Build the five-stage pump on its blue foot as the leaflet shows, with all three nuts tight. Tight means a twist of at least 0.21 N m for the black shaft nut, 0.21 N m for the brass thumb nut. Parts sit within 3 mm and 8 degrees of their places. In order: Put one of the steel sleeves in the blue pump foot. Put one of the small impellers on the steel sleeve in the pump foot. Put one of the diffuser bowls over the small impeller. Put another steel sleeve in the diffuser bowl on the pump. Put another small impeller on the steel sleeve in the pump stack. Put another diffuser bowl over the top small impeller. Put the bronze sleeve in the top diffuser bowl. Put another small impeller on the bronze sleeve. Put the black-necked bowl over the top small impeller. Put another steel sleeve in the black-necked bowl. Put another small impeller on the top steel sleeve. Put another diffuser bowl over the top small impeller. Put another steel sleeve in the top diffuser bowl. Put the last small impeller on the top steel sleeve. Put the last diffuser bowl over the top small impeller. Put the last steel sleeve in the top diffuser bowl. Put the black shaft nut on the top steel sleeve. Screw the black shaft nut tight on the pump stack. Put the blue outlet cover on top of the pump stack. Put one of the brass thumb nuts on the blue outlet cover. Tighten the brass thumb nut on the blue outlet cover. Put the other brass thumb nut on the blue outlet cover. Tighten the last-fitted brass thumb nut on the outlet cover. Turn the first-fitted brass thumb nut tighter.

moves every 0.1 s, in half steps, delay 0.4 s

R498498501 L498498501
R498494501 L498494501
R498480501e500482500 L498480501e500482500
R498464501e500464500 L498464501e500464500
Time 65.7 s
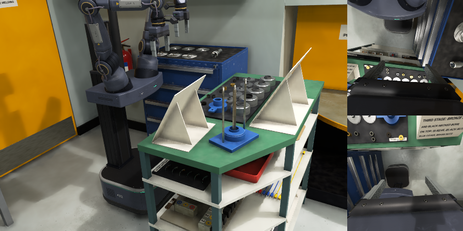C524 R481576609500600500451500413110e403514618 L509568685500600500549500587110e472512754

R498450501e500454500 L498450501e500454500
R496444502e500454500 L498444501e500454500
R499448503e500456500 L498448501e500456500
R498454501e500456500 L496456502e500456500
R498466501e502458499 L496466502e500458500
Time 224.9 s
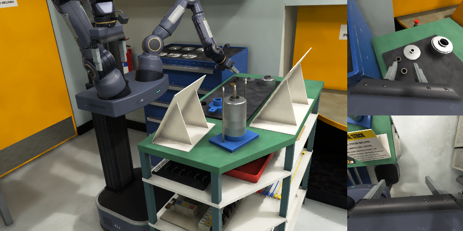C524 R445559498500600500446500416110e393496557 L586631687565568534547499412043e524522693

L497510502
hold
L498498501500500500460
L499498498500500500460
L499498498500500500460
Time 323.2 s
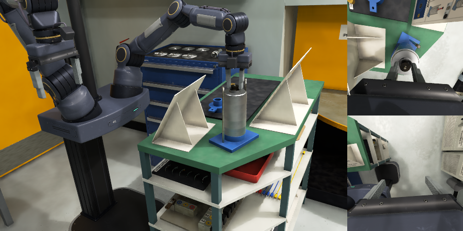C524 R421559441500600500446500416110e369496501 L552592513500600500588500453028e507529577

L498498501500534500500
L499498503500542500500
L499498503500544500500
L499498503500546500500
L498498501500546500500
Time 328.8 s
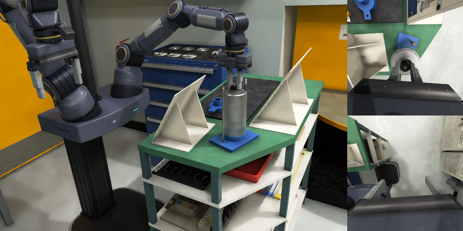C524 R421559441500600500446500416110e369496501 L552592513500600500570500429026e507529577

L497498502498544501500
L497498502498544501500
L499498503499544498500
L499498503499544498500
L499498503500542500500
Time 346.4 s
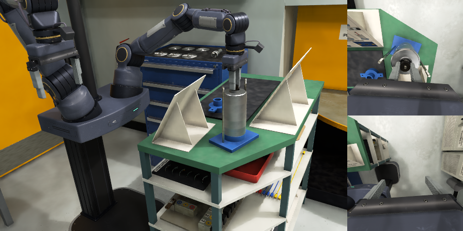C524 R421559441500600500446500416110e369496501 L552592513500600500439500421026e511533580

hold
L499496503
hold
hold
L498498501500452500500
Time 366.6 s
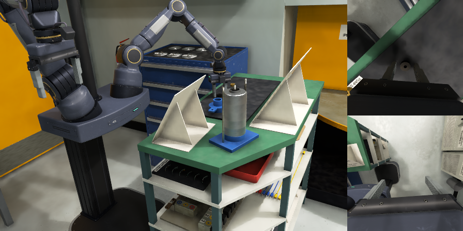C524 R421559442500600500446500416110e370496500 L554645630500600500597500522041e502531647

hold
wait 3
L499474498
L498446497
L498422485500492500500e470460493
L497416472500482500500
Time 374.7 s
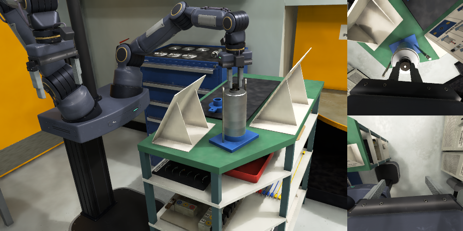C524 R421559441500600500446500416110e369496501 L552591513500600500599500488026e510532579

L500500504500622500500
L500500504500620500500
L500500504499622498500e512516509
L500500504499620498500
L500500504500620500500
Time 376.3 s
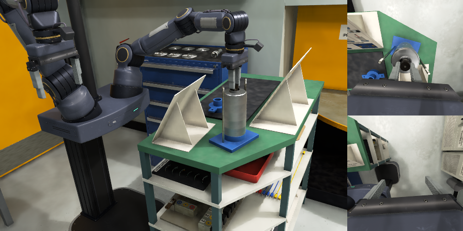C524 R421559441500600500446500416110e369496501 L552591513500600500436500423026e514538582

L498498504500382500500
L499498503500382500500
L498498501500382500500
L498498501500384500500
L498498501500382500500
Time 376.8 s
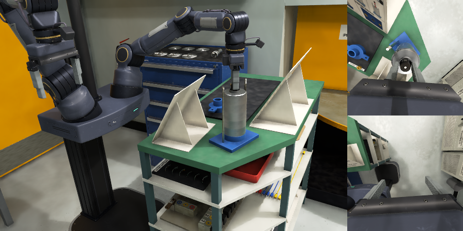C524 R421559441500600500446500416110e369496501 L552592513500600500516500401035e513535581

L499498503500380500500e492494495
L498498504499382498500
L498498504500382500500
L499498503500384500500
L498500501500384500500e495498491
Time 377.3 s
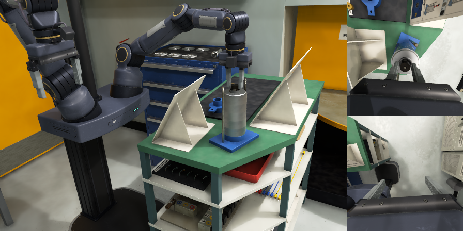C524 R421559441500600500446500416110e369496501 L552592513500600500594500465035e510533579

L498498501500382500500
L499498503500380500500
L499498503500384500500
L497500502500382500500
L497498502500382500500
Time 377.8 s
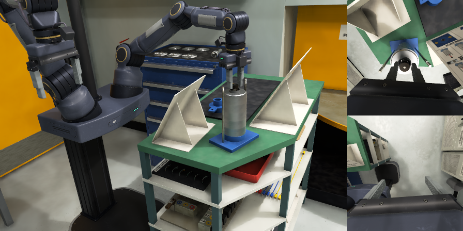C524 R421559441500600500446500416110e369496501 L552591513500600501569500572035e508530578

L499498503499382498500
L499498503499384498500e495494496
L499498503500384500500
L499498503500382500500
L498500501500384500500
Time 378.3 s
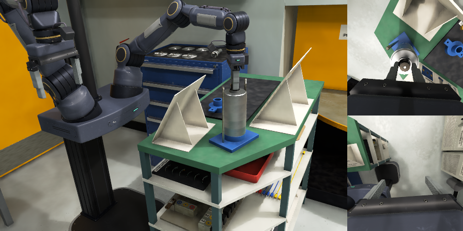C524 R421559441500600500446500416110e369496501 L552591513499600501482499598035e505528575

L497500502499384498500
L499498503499380498500
L499496503500380500500
L499498503500390500465
L499500503500426500500
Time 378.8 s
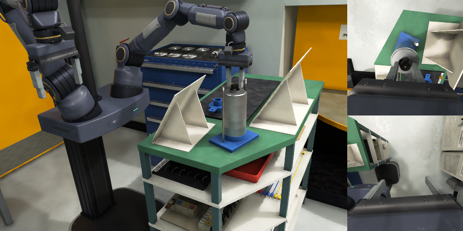C524 R421559441500600500446500416110e369496501 L552592513499600500406499535035e502526573

L499500503499474498500
L499498503499538498500e510506508
L498498501500590500500
L500498504500614500500
L500498504500622500500
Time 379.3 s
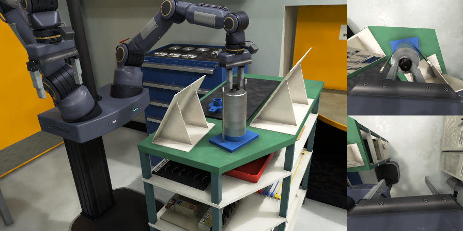C524 R421559441500600500446500416110e369496501 L552591513500600500413500451035e500524571

L500498504500622500500
L500498504500620500500
L500498504500618500500
L500498504500620500500e518514510
L500498504500620500500
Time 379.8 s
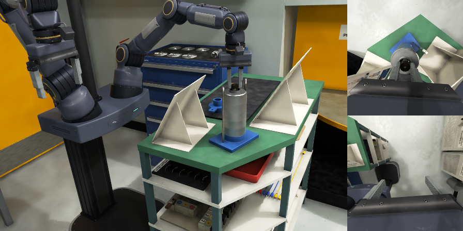C524 R421559441500600500446500416110e369496501 L552592513500600500410500543026e503526574

L500498504500620500500
L500498504500620500500
L500498504500622500500
L500498504502622499500
L500498504502618499500
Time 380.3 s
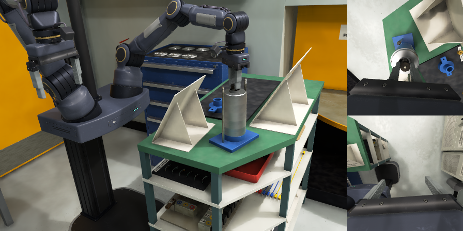C524 R421559441500600500446500416110e369496501 L552592513500600500493500600026e506528577

L500498504500618500500e514514508
L500498504500620500500
L500498504500620500500
L500498504500620500500
L500498504500620500500
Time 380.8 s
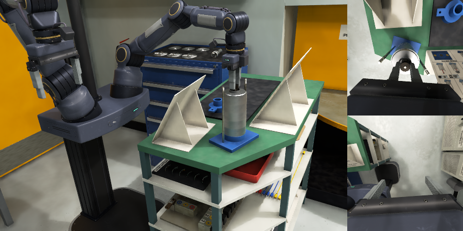C524 R421559441500600500446500416110e369496501 L552592513500600500584500554026e509531578

L500498504500620500500e510516508
L500498504500618500500
L500498504500620500500
L500498504499618498500
L500498504500622500500
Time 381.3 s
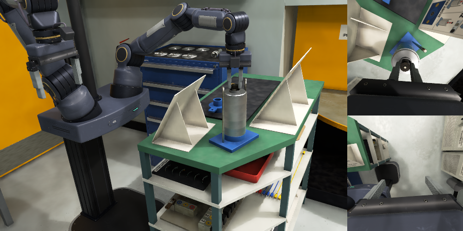C524 R421559441500600500446500416110e369496501 L552592513500600500592500461026e511533580

L500498504500620500500
L500498504500618500500e510516505
L500498504500618500500
L500498504500610500500
L500498504500572500500
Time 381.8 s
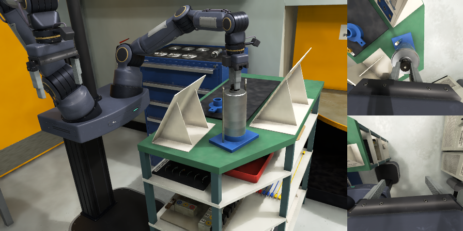C524 R421559441500600500446500416110e369496501 L552592513500600500499500400026e513536581

hold
hold
hold
L500498504500496500510
L500498504500486500509
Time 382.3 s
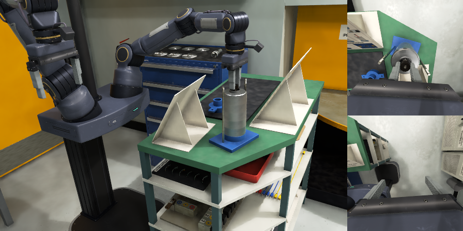C524 R421559441500600500446500416110e369496501 L552592513500600500431500427026e515538582

L500498504500446500500
L497498502500406500500
L496498500500386500500e495496496
L497498499499384498500
L499500503500382500500
L499498503500382500500
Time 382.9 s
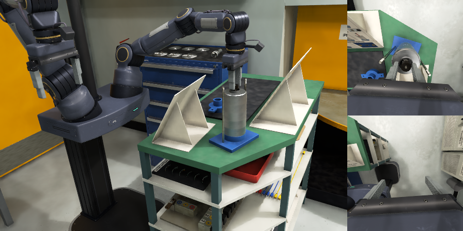C524 R421559441500600500446500416110e369496501 L552592513500600500451500413036e514537582

L499498503500382500500
L498498501500380500500
L497498502500380500500e494494494
L497498502500380500500
L499500503500382500500
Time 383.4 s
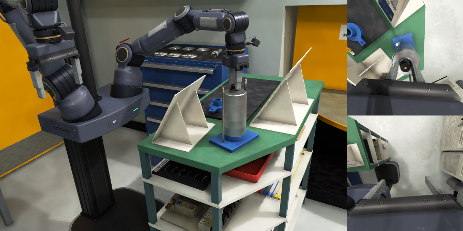C524 R421559441500600500446500416110e369496501 L552592513500600500551500414035e512534581

L499498503500384500500
L499498503500382500500
L499498503500380500500
L498498501500382500500e493496493
L497498502500380500500
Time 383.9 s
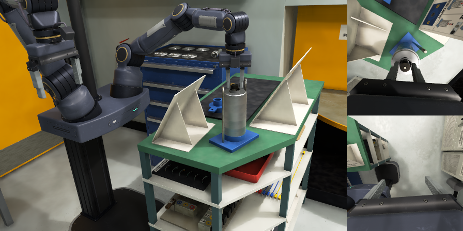C524 R421559441500600500446500416110e369496501 L552592513500600500599500513035e510532579

L498500504500380500500
L498500504500380500500
L498498501500384500500
L499498503500380500500e493496493
L499498503499382498500
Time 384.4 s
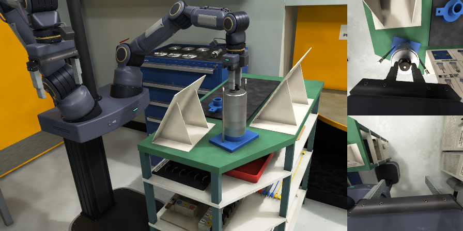C524 R421559441500600500446500416110e369496501 L552592513500600500546500589035e507529577

L499498503500384500500
L498496501500380500500
L498498501500382500500
L498498501500380500500
L499500503500384500500e493498493
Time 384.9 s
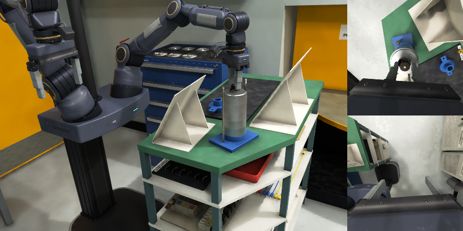C524 R421559441500600500446500416110e369496501 L552592513500600500445500583035e504527575

L499500503500382500500
L498500504500390500465
L499498503499424498500
L499498503499472498500
L499498503500538500500
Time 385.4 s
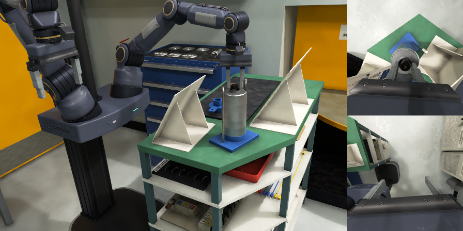C524 R421559441500600500446500416110e369496501 L552592513499600500400499493035e502525573

L499498503500588500500
L500498504500614500500
L499498503500622500500
L499498503500622500500
L499498503500618500500e517514513
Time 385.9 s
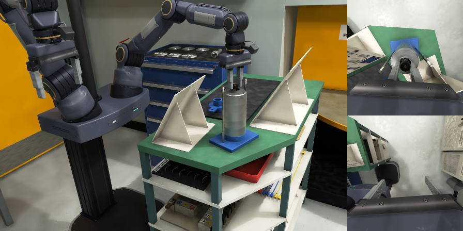C524 R421559441500600500446500416110e369496501 L552592513500600500402500479027e501525573

L499498503500620500500
L499498503500622500500
L499498503500618500500
L498498504500618500500
L499498506500620500500
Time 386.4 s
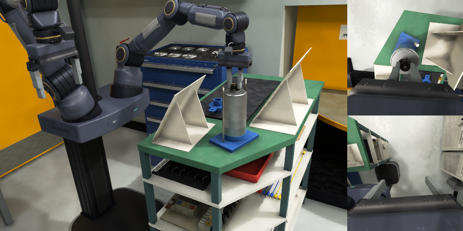C524 R421559441500600500446500416110e369496501 L552592513500600500428500569027e505527575

L499498506500620500500
L499498506500618500500
L499498506500620500500e516516507
L499498506500618500500
L499498506500622500500
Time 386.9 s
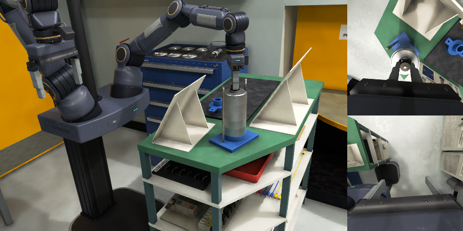C524 R421559441500600500446500416110e369496501 L552592513500600500526500597027e507529577

L500498504500622500500
L500498504500620500500
L500498504502618499500
L500498504502618499500e512516504
L500498504500618500500
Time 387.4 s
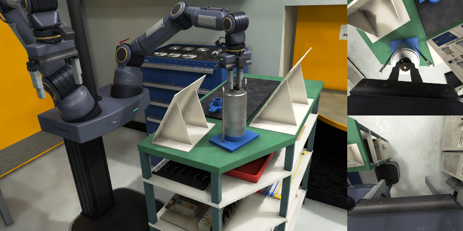C524 R421559441500600500446500416110e369496501 L552592513500600500599500512027e510532579

L500498504500620500500
L500498504500622500500
L500498504500620500500
L500498504500618500500
L500498504500618500500e509516504
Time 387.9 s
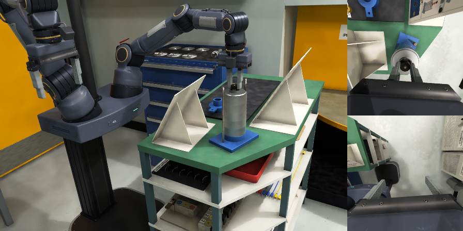C524 R421559441500600500446500416110e369496501 L552592513500600500559500420027e512535581

L500498504500622500500
L500498504500612500500
L500498504500572500500
hold
hold
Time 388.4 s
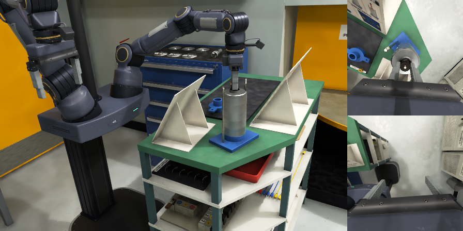C524 R421559441500600500446500416110e369496501 L552592513500600500467500406027e514538582

L500498504500500500500
hold
hold
L500498504500496500510
L500498504500484500508
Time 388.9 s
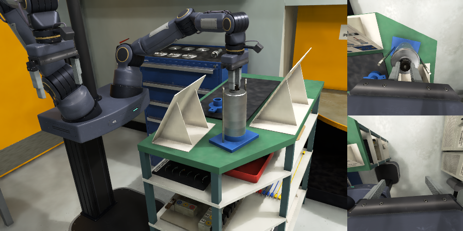C524 R421559441500600500446500416110e369496501 L552592513500600500431500428027e515538582

L500498504500446500500
L498498501500406500500e495496496
L497498499500388500500
L498500501500382500500
L499498503499382498500
L497498502499380498500
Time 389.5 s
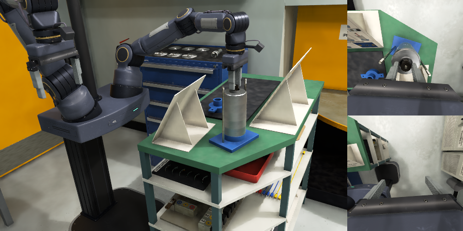C524 R421559441500600500446500416110e369496501 L552592513500600500460500409035e514537582

L497498502500382500500e494496494
L497500502500380500500
L499500503500380500500
L499498503500380500500
L499498503500380500500
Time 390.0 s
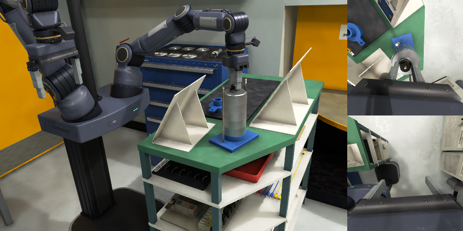C524 R421559441500600500446500416110e369496501 L552592513501600500559500419035e512534581

L498496501500384500500
L498496501500384500500e494496494
L498498504500380500500
L498500504500382500500
L498500501499380498500
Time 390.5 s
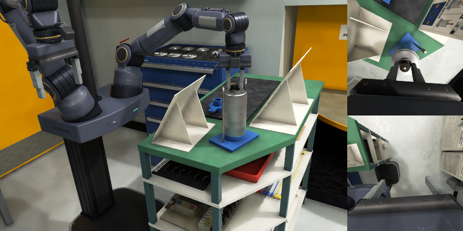C524 R421559441500600500446500416110e369496501 L552592513500600501600500502035e509532579

L498498501499382498500
L499498503500382500500
L499498503498382501500
L499498503498380501500e494496494
L498498504500380500500
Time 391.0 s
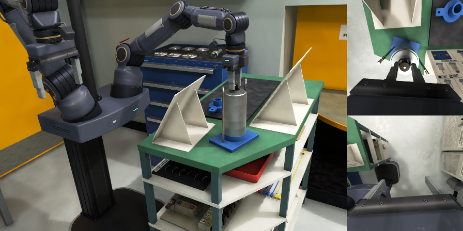C524 R421559441500600500446500416110e369496501 L552592513500600501537499593035e507529577

L498498501500382500500
L498498501499382498500
L499498503499384498500
L499498503500382500500e492496491
L499500503500382500500
